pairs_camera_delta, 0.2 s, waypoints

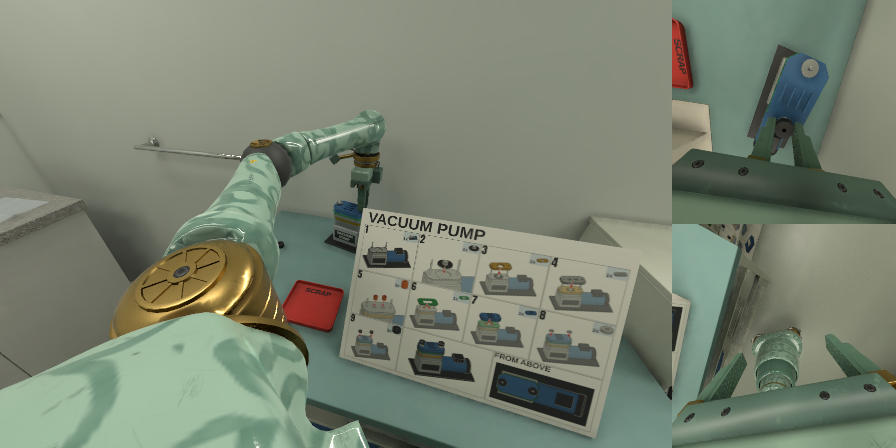R 398 324 104, 0 84 55, 39 50 -77, 110. L 79 -58 734, 0 83 55, 36 -51 78, 24. Base. Head 67 33. Camera 1352, 0 -84 -55

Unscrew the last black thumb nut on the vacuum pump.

R: position x=-1 y=+0 z=-1 rotation rx=+0.1 ry=+0.0 rz=+0.0 | L: position x=-2 y=+0 z=-1 rotation rx=+0.0 ry=-23.4 rz=-15.3 grip=-6 | base forward=+0 left=+0 turn_left=+0.0
